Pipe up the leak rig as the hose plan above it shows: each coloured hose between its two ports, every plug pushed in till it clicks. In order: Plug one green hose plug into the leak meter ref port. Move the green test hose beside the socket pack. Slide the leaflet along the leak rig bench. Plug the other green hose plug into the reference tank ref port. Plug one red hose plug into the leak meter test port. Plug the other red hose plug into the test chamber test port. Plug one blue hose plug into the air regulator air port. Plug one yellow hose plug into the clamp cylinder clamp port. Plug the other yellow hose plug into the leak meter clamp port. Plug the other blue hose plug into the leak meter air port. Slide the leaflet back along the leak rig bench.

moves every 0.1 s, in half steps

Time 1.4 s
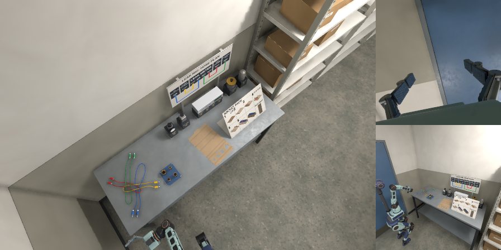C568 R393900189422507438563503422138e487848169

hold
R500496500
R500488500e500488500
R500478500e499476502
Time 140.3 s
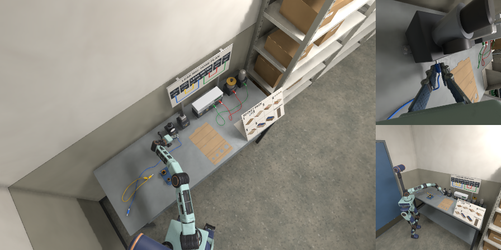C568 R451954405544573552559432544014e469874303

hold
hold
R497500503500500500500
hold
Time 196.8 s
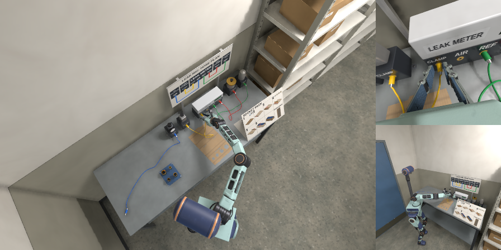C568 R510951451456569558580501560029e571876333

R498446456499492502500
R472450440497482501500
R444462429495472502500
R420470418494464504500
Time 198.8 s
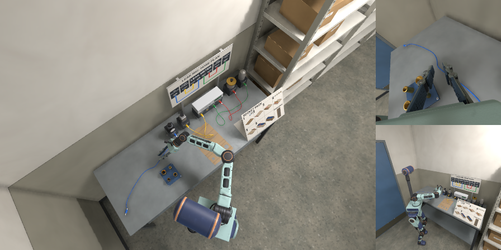C568 R421938357430560462463515592029e549886341

R419508404500468506500e421524510
R420510403500468506500
R422510401500468506500
R421510399500470506500
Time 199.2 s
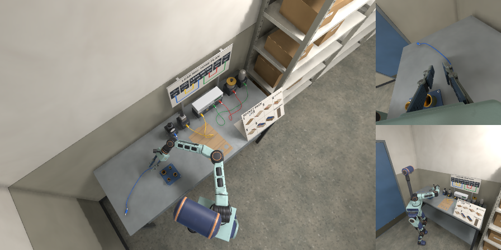C568 R404940335439557445441513580029e531891343

R423510400502470505500
R424510396502470505500e403520486
R426510397502472507500
R427510395502474507500
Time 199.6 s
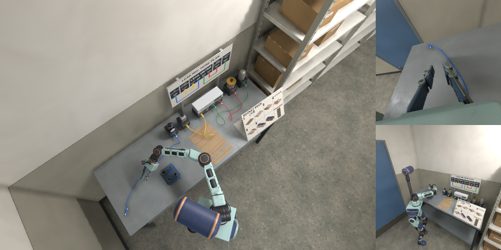C568 R387942312450555433424509564029e510895340

R429510395502476505500
R431512396502478505500
R431514396504478506500e413514454
R436514398504482506500e414514452
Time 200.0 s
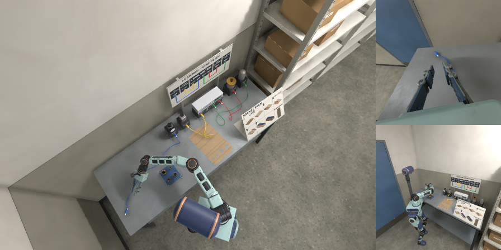C568 R372945289461555426413505550029e489897331

R446512413504486506500e436508456
R455508427504490506500e448504463
R470506450503494503500e463502473
R481504467503498503500e478502485
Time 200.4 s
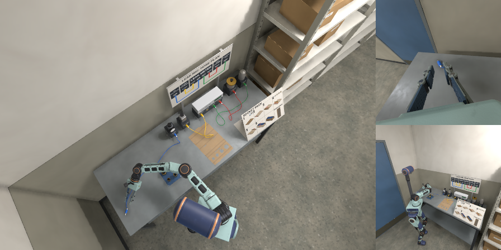C568 R363947275465556425410502543029e476899322

R489502483501500503500
R496500494500500500500
hold
hold
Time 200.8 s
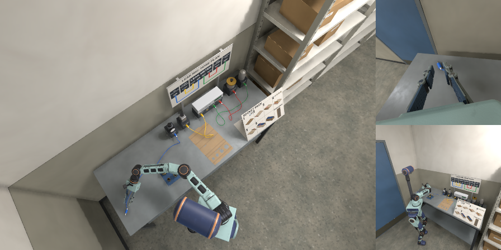C568 R362947274465556425410501543029e474899321

R502500501
hold
hold
hold
R492514482500500500504
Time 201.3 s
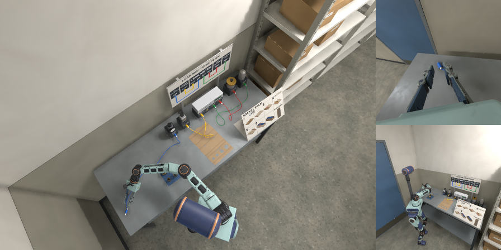C568 R363947274465556425410501543029e475899321

R484530464
R480542452
R479546449
R484546459
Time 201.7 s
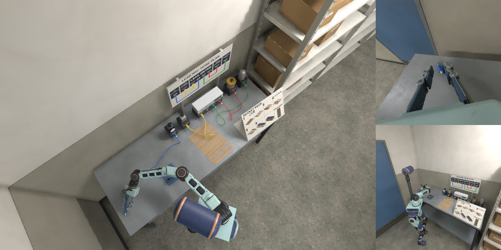C568 R359955264465556425410501543033e470903316

R489544472
R492534486
R497526492
R499512497
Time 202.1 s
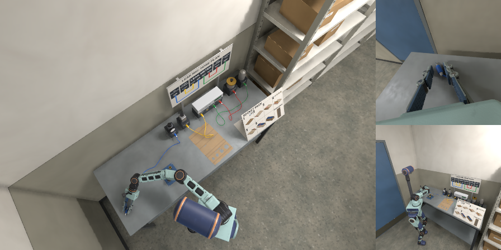C568 R357963260465556425410501543033e468907313

R500504500
hold
R500500500500500500467
hold
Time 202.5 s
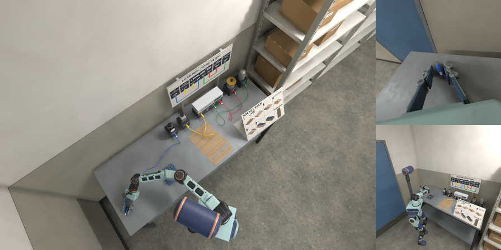C568 R357963260465556425410501543028e468907313

hold
hold
hold
hold
